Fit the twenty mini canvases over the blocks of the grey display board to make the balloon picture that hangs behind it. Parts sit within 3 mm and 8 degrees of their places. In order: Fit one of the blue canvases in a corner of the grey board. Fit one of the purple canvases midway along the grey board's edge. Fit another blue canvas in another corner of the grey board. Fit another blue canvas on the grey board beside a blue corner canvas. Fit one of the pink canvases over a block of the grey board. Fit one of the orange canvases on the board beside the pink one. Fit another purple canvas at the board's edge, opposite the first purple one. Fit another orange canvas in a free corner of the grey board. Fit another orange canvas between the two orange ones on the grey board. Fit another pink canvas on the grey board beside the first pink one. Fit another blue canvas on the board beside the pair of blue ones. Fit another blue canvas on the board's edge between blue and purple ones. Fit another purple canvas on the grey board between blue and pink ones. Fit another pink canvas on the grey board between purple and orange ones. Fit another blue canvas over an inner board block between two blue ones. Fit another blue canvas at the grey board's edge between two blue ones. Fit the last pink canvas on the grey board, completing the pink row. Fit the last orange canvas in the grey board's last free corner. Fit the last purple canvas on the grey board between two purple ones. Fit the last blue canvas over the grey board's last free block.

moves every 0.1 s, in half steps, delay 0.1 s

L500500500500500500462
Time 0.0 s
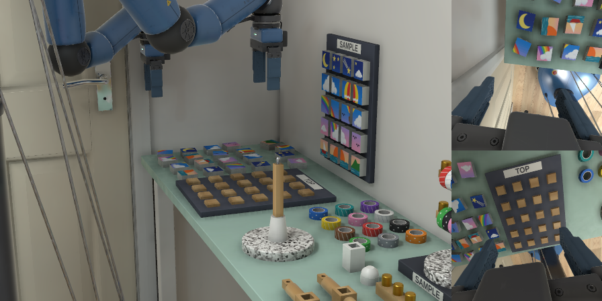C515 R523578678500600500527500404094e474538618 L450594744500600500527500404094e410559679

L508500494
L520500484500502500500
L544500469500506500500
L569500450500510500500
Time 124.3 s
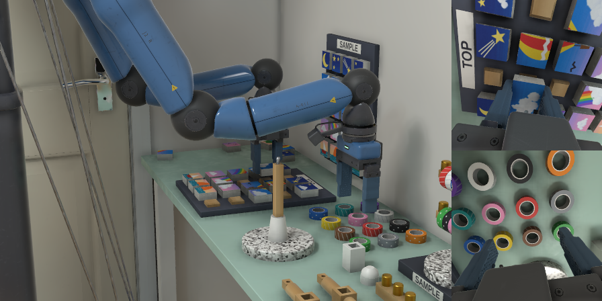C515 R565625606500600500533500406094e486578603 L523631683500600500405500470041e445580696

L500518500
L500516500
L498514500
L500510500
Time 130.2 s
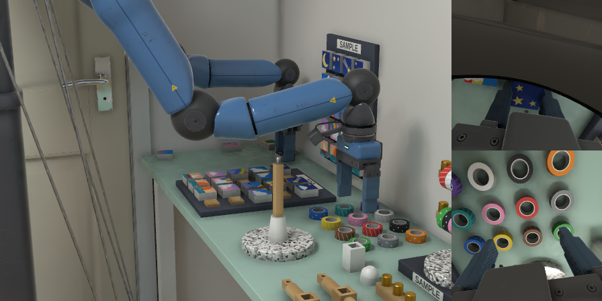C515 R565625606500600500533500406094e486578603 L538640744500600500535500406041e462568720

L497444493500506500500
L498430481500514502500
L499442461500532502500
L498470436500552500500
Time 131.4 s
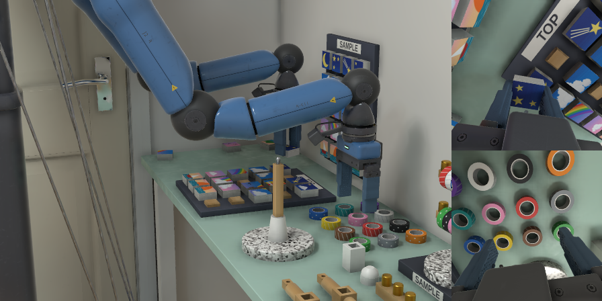C515 R565625606500600500533500406094e486578603 L537625700500600500423500437041e457573703

L497516434500554500500
L499516459500534500500
L499510479498518500500
L500504492498508500500
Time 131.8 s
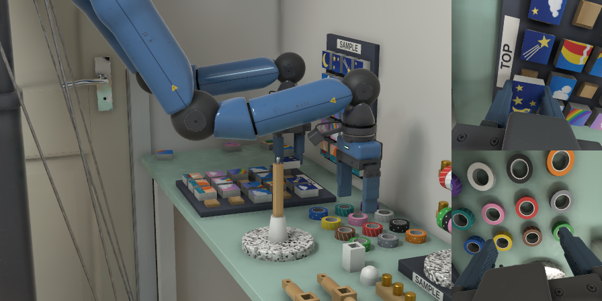C515 R565625606500600500533500406094e486578603 L537628687500600501405500468041e457573697

hold
hold
L498502500
L498512502500498500500
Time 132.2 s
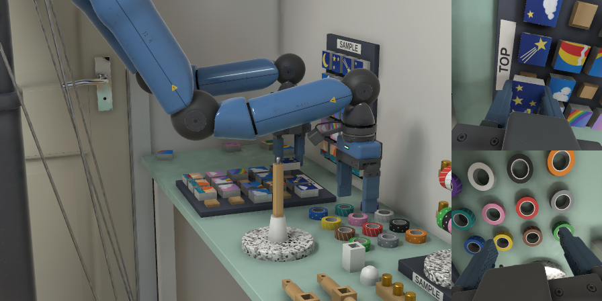C515 R565625606500600500533500406094e486578603 L537629687500600500405500470041e457573697

L498522502
L498526502
L498524502
L500518502
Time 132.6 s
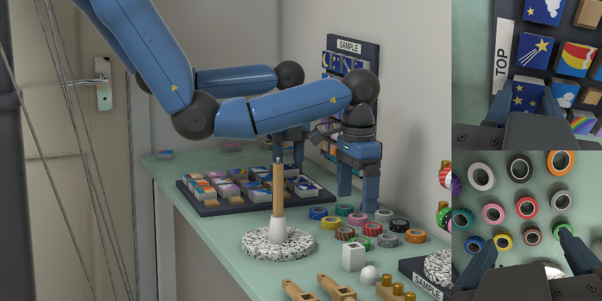C515 R565625606500600500533500406094e486578603 L536633687500600500405500469041e457573697

L500514500
L500512500
L498512500
L500506500
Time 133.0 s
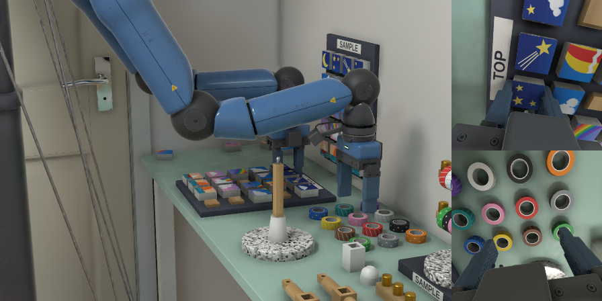C515 R565625606500600500533500406094e486578603 L536637687500600500405500470041e457573697

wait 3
L500502502500500500510
L500502502500500500505
hold
hold
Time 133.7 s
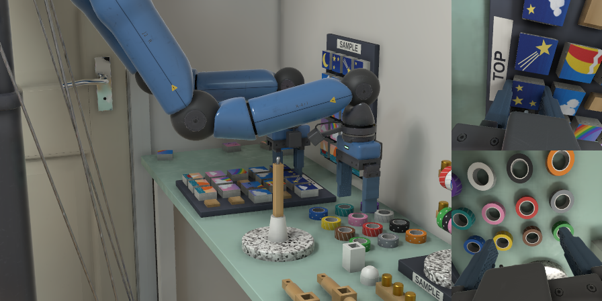C515 R565625606500600500533500406094e486578603 L536637687500600500405500470041e457573697

hold
L500500500
L498486498
L498460498
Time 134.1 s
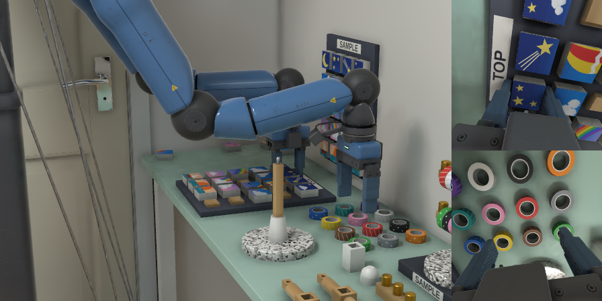C515 R565625607500600500533500406094e486578603 L536637687500600500405500469046e457573697

L497446505500496500500
L491450521500488500500
L483466541500476500500
L473486566500462502500
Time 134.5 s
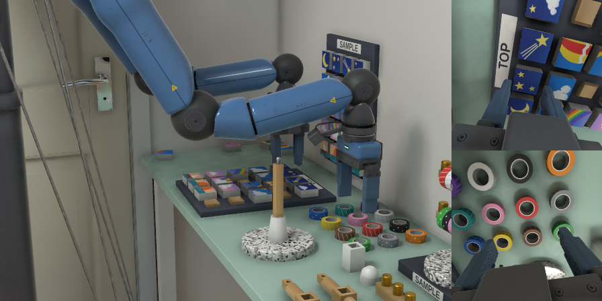C515 R565625606500600500533500406094e486578603 L535627689501600500406501466046e456574698

L464498588500452502500
L459500601500444500500
L458500605502440500500
L458500605502440500500
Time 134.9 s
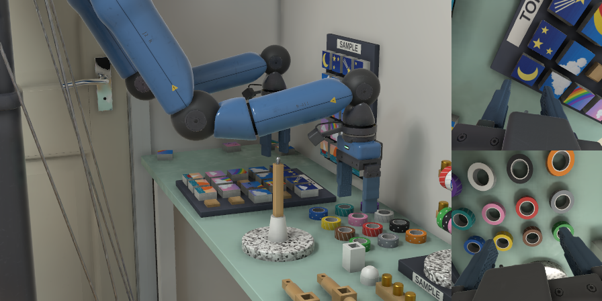C515 R565625606500600500533500406094e486578603 L528626706500600499424500435046e449579705

L456500605500440500500
L456500605500440500500
L458500605500440500500
L458500605502442502500
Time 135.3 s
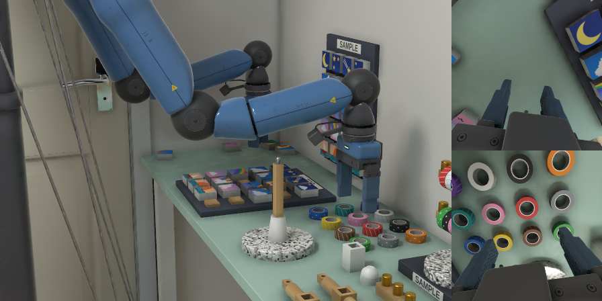C515 R565625606500600500533500406094e486578603 L518626730501600500461500408046e441582712

L457500607502440502500
L458500605500440500500
L459504599500444500500
L461510592502450500500
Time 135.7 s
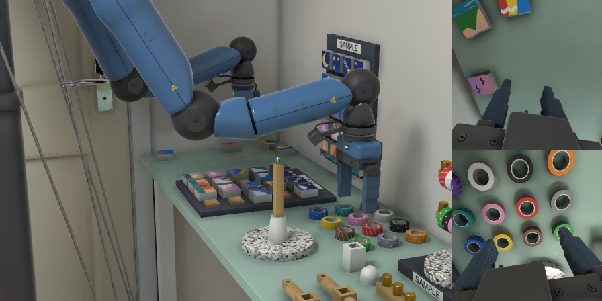C515 R565625606500600500533500406094e486578603 L509626753500600499506499400046e438582719

L469514573502460500500
L481516547502472500500
L490514524502484500500
hold
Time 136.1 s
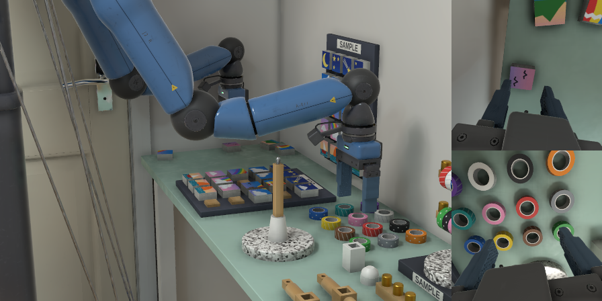C515 R565625607500600500533500406094e486578603 L502629769500600500536500407046e437581724

L500500500500500500500
hold
hold
L500516500500500500510
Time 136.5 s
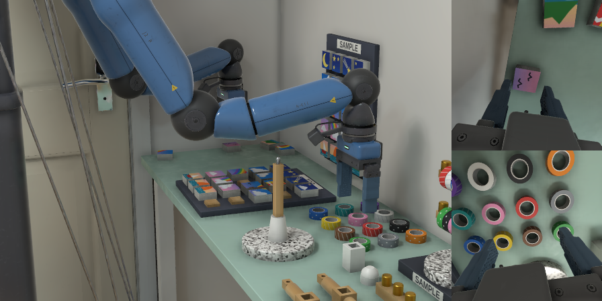C515 R565625606500600500533500406094e486578603 L501630770500600500539500408046e436581725

L500534502
L500540500500502500500
L500538500
L500528500
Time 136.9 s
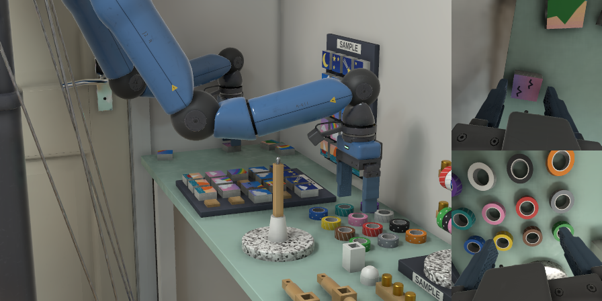C515 R565625606500600500533500406094e486578603 L502637770500600500538500407056e436581724

L500516500
L500508500
hold
hold
